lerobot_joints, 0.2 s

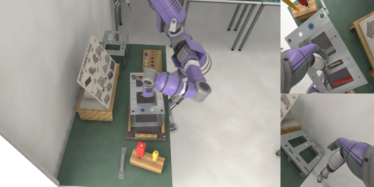R joints 25 82 52 116 89 -102 20, 376 -422 346, 0 0 -100, 100 0 0, 96, tips 15 -12 123, 21 106 124, 4 106 125, -13 107 122. L joints 145 87 -98 109 115 -104 112, 372 327 255, -13 -80 -59, -2 -59 81, 0, tips 16 -61 115, 23 -68 125, 4 -69 125, -13 -72 122. Torso joints 401. Base. Camera 597 1101 1211, -15 -60 -78, -98 21 3
{"right_j1.pos": 24.8, "right_j2.pos": 81.6, "right_j3.pos": 51.7, "right_j4.pos": 115.8, "right_j5.pos": 88.9, "right_j6.pos": -102.3, "right_j7.pos": 19.6, "right_grip.pos": 100, "right_thumb_x.pos": 14.9, "right_thumb_y.pos": -12.0, "right_thumb_z.pos": 123.1, "right_index_x.pos": 21.1, "right_index_y.pos": 105.6, "right_index_z.pos": 124.2, "right_middle_x.pos": 3.9, "right_middle_y.pos": 106.3, "right_middle_z.pos": 125.3, "right_ring_x.pos": -12.5, "right_ring_y.pos": 106.7, "right_ring_z.pos": 121.6, "left_j1.pos": 145.2, "left_j2.pos": 86.8, "left_j3.pos": -98.1, "left_j4.pos": 108.7, "left_j5.pos": 115.3, "left_j6.pos": -104.5, "left_j7.pos": 111.6, "left_grip.pos": 0, "left_thumb_x.pos": 16.4, "left_thumb_y.pos": -61.1, "left_thumb_z.pos": 115.4, "left_index_x.pos": 23.4, "left_index_y.pos": -68.4, "left_index_z.pos": 124.8, "left_middle_x.pos": 4.0, "left_middle_y.pos": -69.2, "left_middle_z.pos": 125.2, "left_ring_x.pos": -12.7, "left_ring_y.pos": -72.3, "left_ring_z.pos": 122.1, "t1.pos": 401.0, "forward.pos": 0.0, "left.pos": 0.0, "turn_left.pos": 0.0}

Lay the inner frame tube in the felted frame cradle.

{"right_j1.pos": 24.8, "right_j2.pos": 81.3, "right_j3.pos": 51.7, "right_j4.pos": 115.8, "right_j5.pos": 88.7, "right_j6.pos": -102.4, "right_j7.pos": 19.5, "right_grip.pos": 100, "right_thumb_x.pos": 14.9, "right_thumb_y.pos": -12.0, "right_thumb_z.pos": 123.1, "right_index_x.pos": 21.1, "right_index_y.pos": 105.6, "right_index_z.pos": 124.3, "right_middle_x.pos": 3.9, "right_middle_y.pos": 106.3, "right_middle_z.pos": 125.3, "right_ring_x.pos": -12.6, "right_ring_y.pos": 106.7, "right_ring_z.pos": 121.6, "left_j1.pos": 142.6, "left_j2.pos": 88.1, "left_j3.pos": -99.3, "left_j4.pos": 111.2, "left_j5.pos": 112.0, "left_j6.pos": -103.6, "left_j7.pos": 106.5, "left_grip.pos": 0, "left_thumb_x.pos": 21.4, "left_thumb_y.pos": -84.0, "left_thumb_z.pos": 96.4, "left_index_x.pos": 20.2, "left_index_y.pos": -40.7, "left_index_z.pos": 113.7, "left_middle_x.pos": 4.7, "left_middle_y.pos": -55.5, "left_middle_z.pos": 119.8, "left_ring_x.pos": -12.2, "left_ring_y.pos": -63.0, "left_ring_z.pos": 119.6, "t1.pos": 401.7, "forward.pos": 0.0, "left.pos": 0.0, "turn_left.pos": 0.0}
